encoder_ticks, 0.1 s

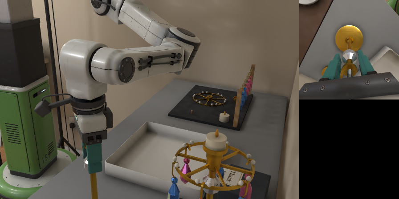R joints 31 72 78 80 -70 -98 -145, 493 -518 988, 0 0 -100, -62 79 0, 44. Torso joints 484. Base. Camera 759 -1019 1367, -24 89 -39, 96 27 1
2398,2868,2933,2953,1251,932,399,44,484,0,0,2048

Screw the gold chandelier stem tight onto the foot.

2400,2858,2918,2954,1265,920,167,44,484,0,0,2048
